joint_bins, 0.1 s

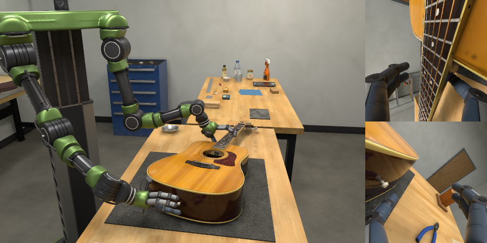R joints -11 39 40 55 -58 -33, 803 71 115, 75 65 -9, 45 -41 79, 108, tips 0 -66 144, 12 59 147, -12 59 147. L joints 46 5 105 2 -86 -7, 494 617 106, 70 56 -45, -36 -27 -89, 71, tips 0 46 145, 12 -41 147, -12 -42 147. Torso joints 699. Camera 1538 -411 741, -77 54 -34, 58 81 -2

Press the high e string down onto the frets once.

130 129 132 126 123 131 242 128 129 128 128 128 128 128 128 128 129 131 128 127 118 122 139 128 128 128 128 128 128 128 128 128 128
